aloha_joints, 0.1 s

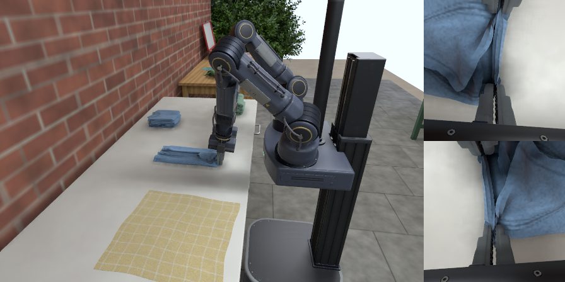R joints -24 49 -2 122 -62 19 -7, 369 -45 819, 12 6 -99, 99 -1 12, 4. L joints -9 48 13 124 -78 28 3, 366 62 820, 13 -7 -99, -99 0 -13, 3. Torso joints 530. Base. Camera 212 1088 1457, 16 -88 -46, -99 -17 -3
[-0.164, 0.844, 0.224, 2.164, -1.368, 0.485, 0.045, 0.03, -0.427, 0.854, -0.028, 2.127, -1.079, 0.329, -0.120, 0.04, 0.530, 0.000, 0.000, 0.000]

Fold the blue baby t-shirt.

[-0.118, 0.806, 0.288, 2.131, -1.236, 0.544, -0.110, 0.00, -0.349, 0.806, 0.068, 2.095, -0.995, 0.429, -0.236, 0.02, 0.530, 0.000, 0.000, 0.000]
